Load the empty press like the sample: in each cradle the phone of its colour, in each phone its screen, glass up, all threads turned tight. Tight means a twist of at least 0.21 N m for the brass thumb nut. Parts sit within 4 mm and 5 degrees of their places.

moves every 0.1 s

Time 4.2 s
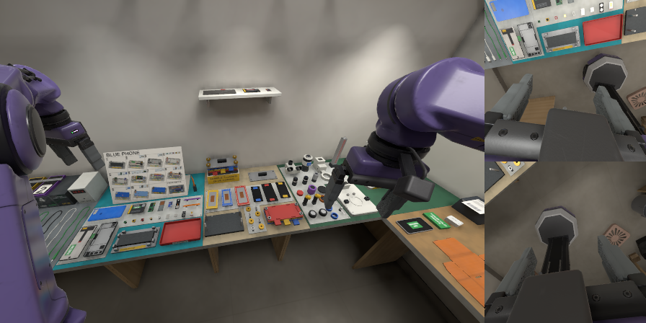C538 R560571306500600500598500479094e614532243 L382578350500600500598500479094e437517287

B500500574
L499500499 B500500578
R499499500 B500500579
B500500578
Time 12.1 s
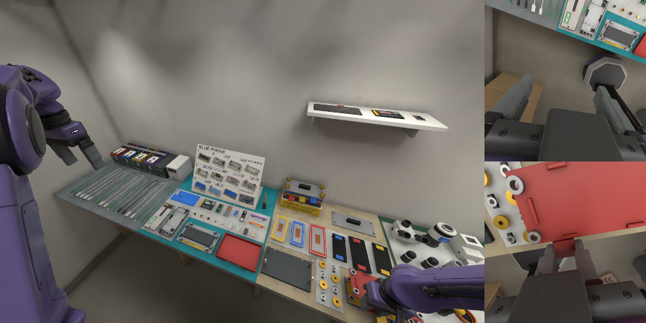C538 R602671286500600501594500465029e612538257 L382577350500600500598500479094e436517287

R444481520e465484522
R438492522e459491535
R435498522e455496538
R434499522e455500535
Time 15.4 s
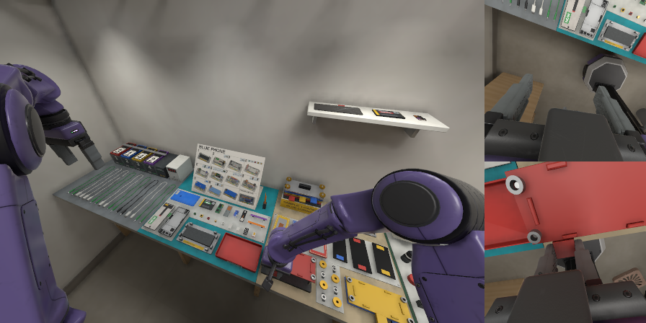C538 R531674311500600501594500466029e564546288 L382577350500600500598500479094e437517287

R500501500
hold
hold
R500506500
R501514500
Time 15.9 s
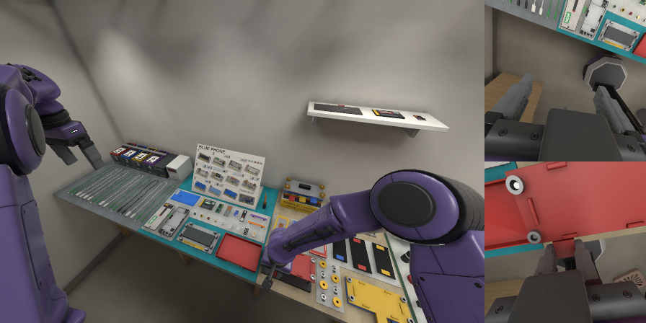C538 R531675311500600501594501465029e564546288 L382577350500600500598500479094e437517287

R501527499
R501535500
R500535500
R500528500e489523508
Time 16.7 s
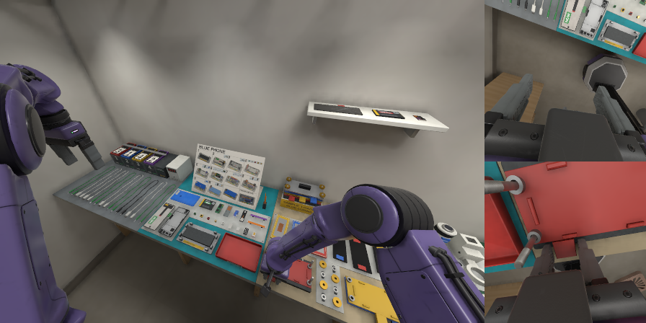C538 R531689311500600501594500465038e559557292 L382577350500600500598500479094e437517287

hold
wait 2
R500493500
R500485500
R500469500
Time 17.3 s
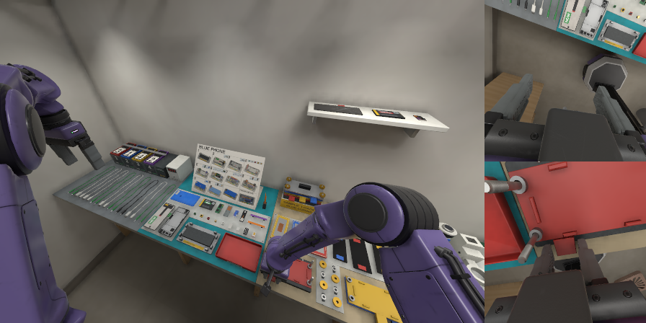C538 R531687311500600501594500465038e559556292 L382577350500600500598500479094e437517287

R501455500
R503447501e524462483
R508448504e530466482
R521463513e537480487
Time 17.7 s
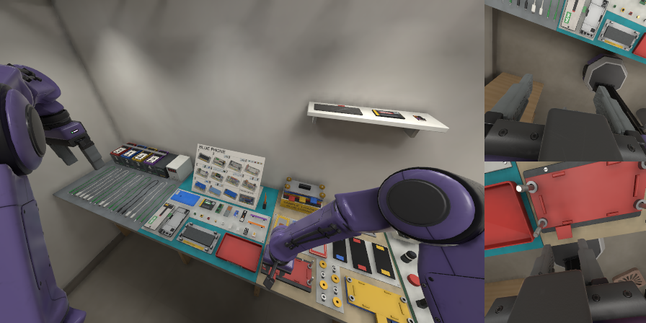C538 R532671312500600501594501465038e565544287 L382578350500600500598500479094e437517287

R535479522500499500500e543495492
R549493531e547508496
R558500536500499499540e549515497
R562503538500500499540
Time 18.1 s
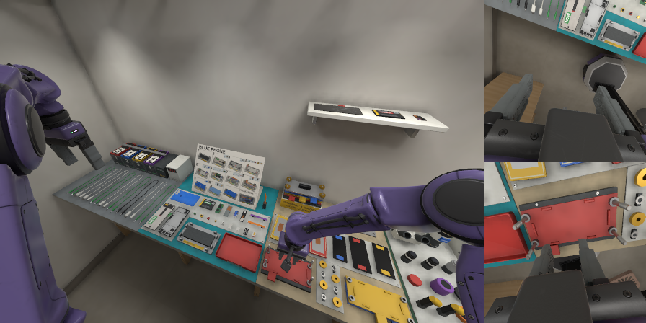C538 R545667320500600501594501466040e580544285 L382578350500600500598500479094e437517287

R562504538500500499540
R562504538500500500511
R562504539
R562504539500500500500
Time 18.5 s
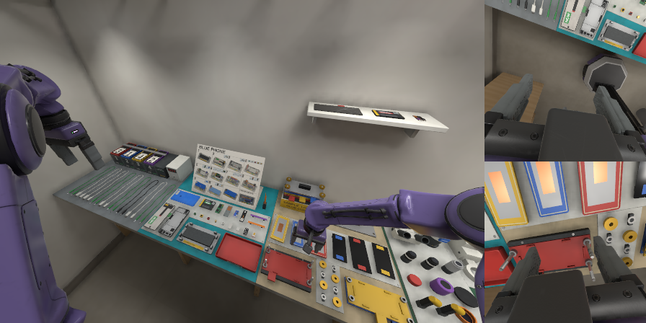C538 R567669334500600501594500466082e593552283 L382578350500600500598500479094e437517287

R562505539e527530496
R558509536e521533499
R553513532e516535501
R540514525
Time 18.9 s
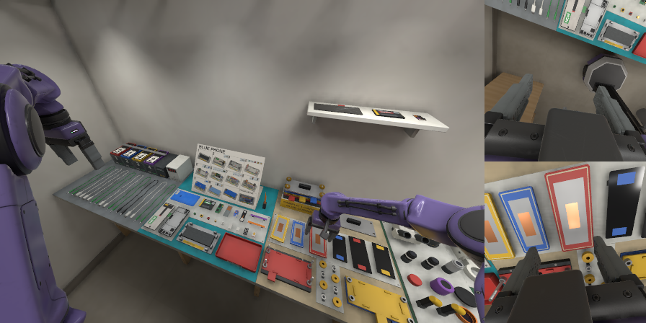C538 R586672346500600500594500466082e601562283 L382577350500600500598500479094e437517287

R528513517500500499500
R514508509
R506504504
hold
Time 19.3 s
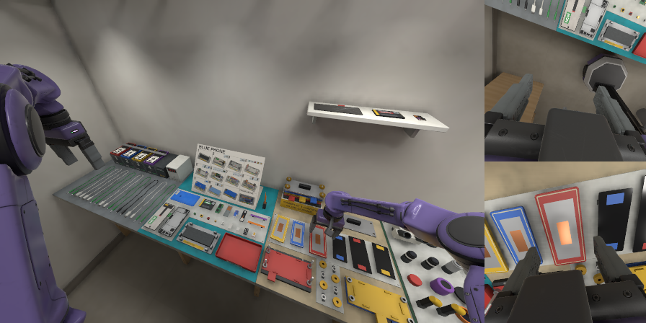C538 R591675349500600500594500467082e602568283 L382577350500600500598500479094e437517287

hold
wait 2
R500504500
R499509500
R499518500
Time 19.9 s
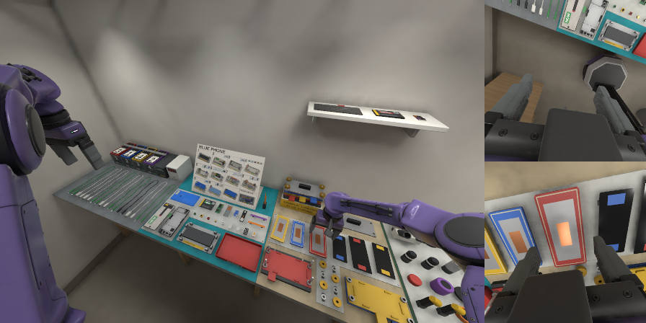C538 R591676349500600500594500467082e602569284 L382577350500600500598500479094e437517287

R500525501
R501530501
R501531501
R500526500
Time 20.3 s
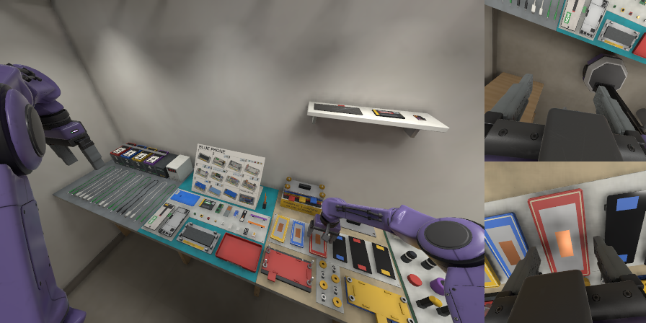C538 R591684349500600500594500466082e600575286 L382577350500600500598500479094e437517287

R499519500
R500511500
hold
hold
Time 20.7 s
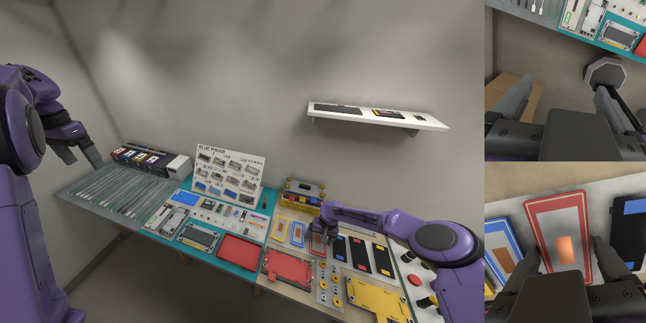C538 R591689349500600500594500467082e598579287 L382577350500600500598500479094e437517287

hold
R500500500500500501483
hold
hold
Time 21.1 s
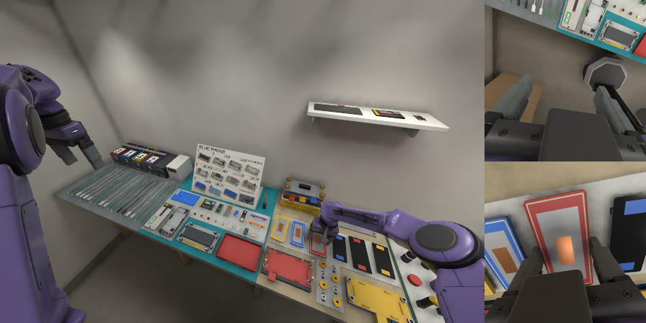C538 R591689349500600500594500467072e599579287 L382577350500600500598500479094e437517287

hold
hold
R500500500500500500492
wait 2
R500494500
R500486499
R499470499500501500500
R497458498500504500500e509468492
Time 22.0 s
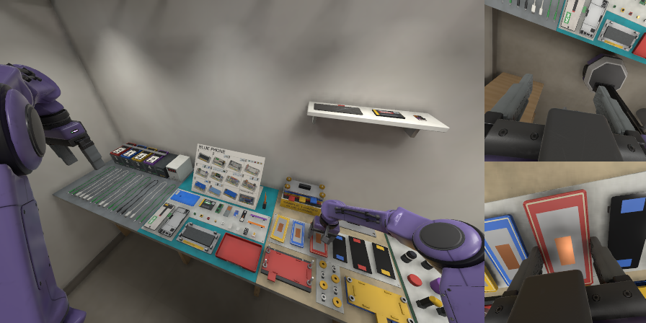C538 R591686349500600500594500466072e599576286 L382577350500600500598500479094e436517286

R490452496500512500500
R481456492500522500500
R471469488500533500500
R465483484499541500500
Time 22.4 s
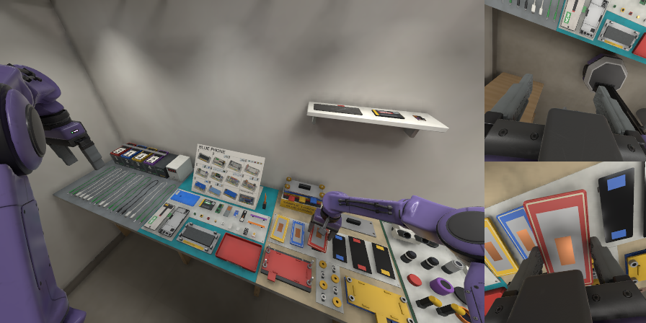C538 R587673348500600501588501453072e599563284 L382577350500600500598500479094e436517287

R461494483499545500500e473474506
R460498482500547500500
R460499482500548500500
R460499482500548500500
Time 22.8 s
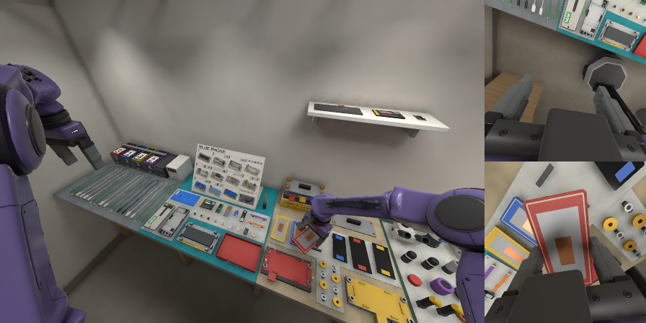C538 R573671342500600501549500413072e589554286 L382578350500600500598500479094e437517287

R460499482500548500500
R460499482500547500500
R462500483500545500500e460486502
R466500484500541500500
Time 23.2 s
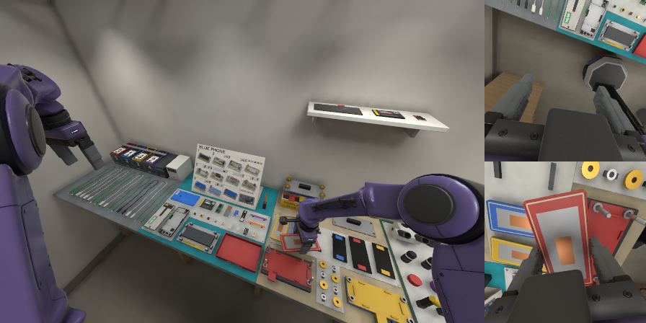C538 R562671337501600500504500400072e575548288 L382577350500600500598500479094e437517287

R474500488500532501500
R482499491500522501500
R490499495500512500500
R495500498500506500500
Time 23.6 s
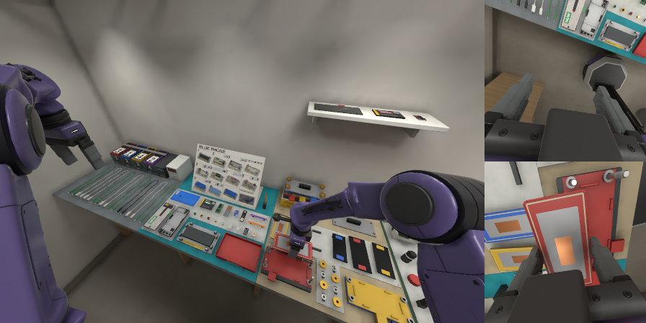C538 R553670333500600500468500405072e567546288 L382577350500600500598500479094e437517287

hold
hold
hold
R498500493
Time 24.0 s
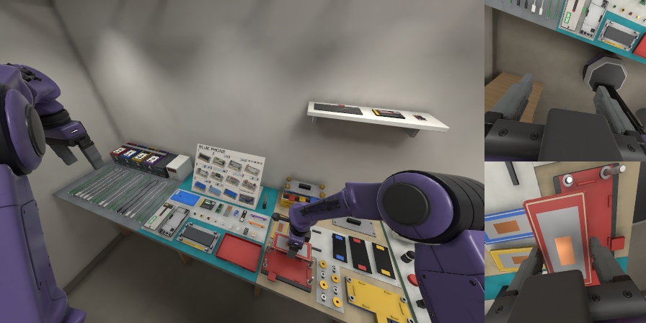C538 R553671333500600500466500406072e567546288 L382577350500600500598500479094e437517287

R495502485
R490509473
R487518466
R489533470499500500500
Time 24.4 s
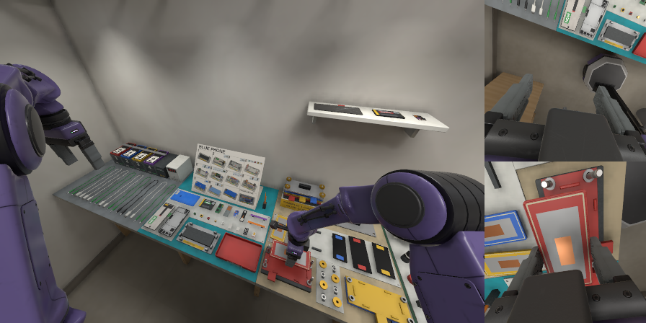C538 R550673326500600500466501406072e563545287 L382577350500600500598500479094e437517287

R493543480
R497542491
R499533497
R500519499
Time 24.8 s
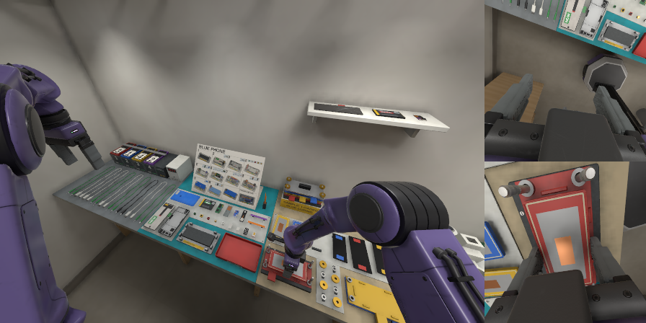C538 R548687321500600499466499406072e559554291 L382577350500600500598500479094e437517286

R500509499501500500510
R500502499501500500507
hold
hold
